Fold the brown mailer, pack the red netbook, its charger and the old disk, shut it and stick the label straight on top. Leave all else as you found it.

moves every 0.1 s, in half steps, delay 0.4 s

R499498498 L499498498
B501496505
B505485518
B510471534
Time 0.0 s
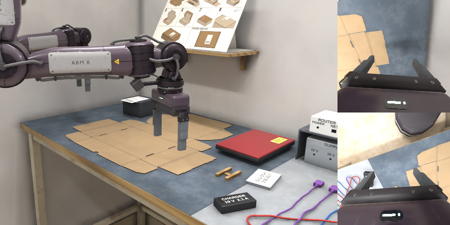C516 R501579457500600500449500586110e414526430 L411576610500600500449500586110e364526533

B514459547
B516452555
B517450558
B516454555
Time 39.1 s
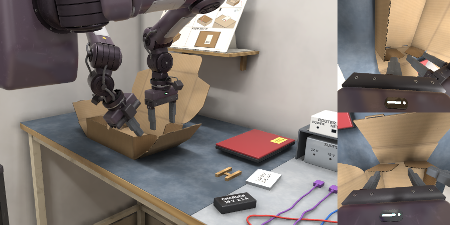C516 R496591527506600505428508431079e520486465 L479592511549581531554444563000e431496551

hold
hold
L483462501503500501500e501468497
L464424502503504503518e500420494
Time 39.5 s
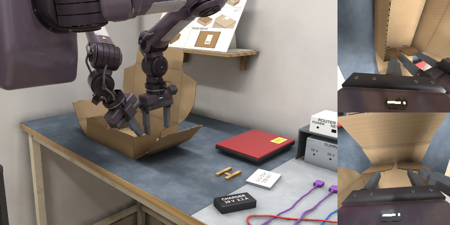C516 R492594524504600503428505431075e520488465 L479592511549581531554443562000e431496551

R494524492 L451424523508514508500e479386502
L442442553515524515540e448398526
L437454576520534522540e414424553
L434466591523540525540e387442567
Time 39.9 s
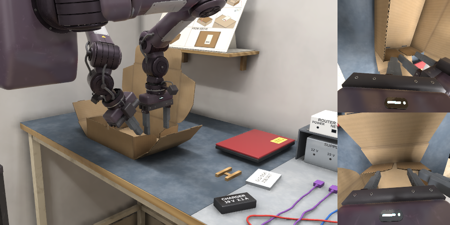C516 R492594524503600503428504431076e520488465 L478589511549581532554443562000e431493551

L434468595523542525539e370448561
L434468595523542525540
L434470595523542525534
L436476594523540525529
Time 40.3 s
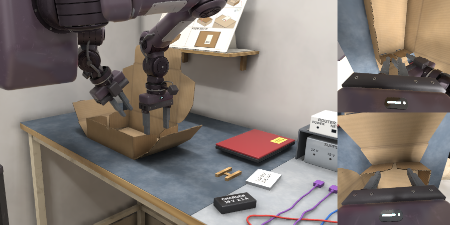C516 R492594524502600502428503431076e520488465 L464575524545583532573445541034e414469560

L437482598521540524500e340506513
L439490602517540521500e334526498
L442502605517538519500e339552489
L445510608514538518500e349588481
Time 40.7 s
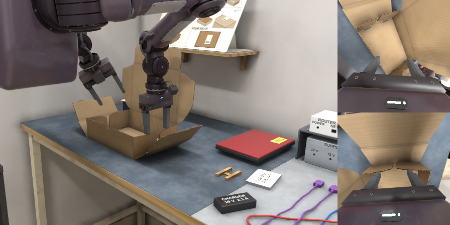C516 R492594524503600502428503431076e520488465 L451569543540586533588454511085e389464568

L445514608511538517500e368608471
L444516608511538517500e401604466
L444516608513538516500e432580468
L442514609513536516500e459546474
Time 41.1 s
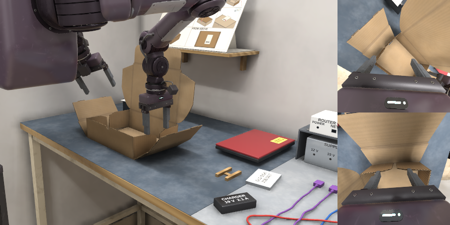C516 R492594524503600502428503431076e520488465 L436567568536587533592472474099e344475566

L444514608513536516500e479524487
Re500516504 L448518604513534516500e497512497
Re500514504 L458534581510526513500e507504506
L470554552506516508500
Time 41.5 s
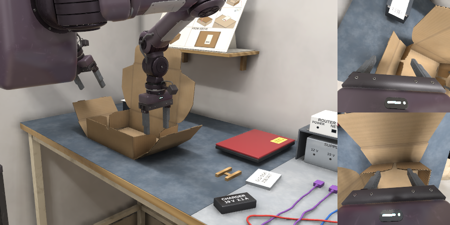C516 R492594524503600502428503431076e520488465 L423571592534589530584486447099e327493559

L484568529503508503500
Re500514506 L495572509e519506514
L513544484
L530510463
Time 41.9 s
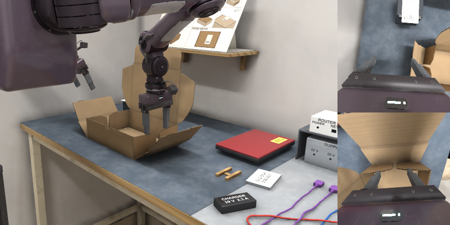C516 R492594524503600502428503431076e520488465 L412578613531591529570498429099e327495559

L540476457
L540460455
L542456454
L543464452
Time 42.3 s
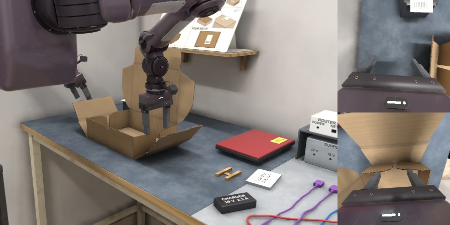C516 R492594524503600502428503431076e520488465 L412590613531591529569499427099e330496561

L546470450
L548476449
L549482447
L548490445
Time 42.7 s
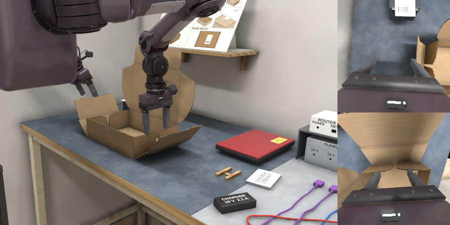C516 R492594524503600502428503431076e520488465 L421582604532590529569499427099e332494563

L549494447
L547500448
L544518451
L540534455
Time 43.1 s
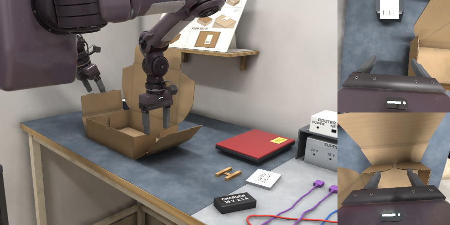C516 R492594524503600502428503431076e520488465 L430577594531590529569499428099e338492566

L530550463
L523560473501500502495
L513562484
L505560491501502502469
